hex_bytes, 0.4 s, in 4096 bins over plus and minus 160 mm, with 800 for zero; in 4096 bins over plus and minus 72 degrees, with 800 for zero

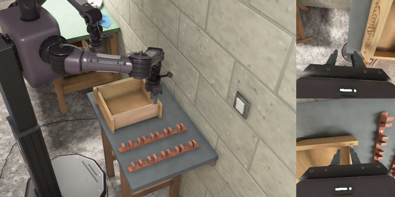R 33 1172 1290, 0 100 -2, 41 -1 -91, 30. L -279 1092 1522, 0 100 0, 41 0 -91, 50. Base. Camera 1286, 0 67 74, 100 0 0

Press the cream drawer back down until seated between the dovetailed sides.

6F88C9581800800800B9C7F08027FA8008008008BA800800800
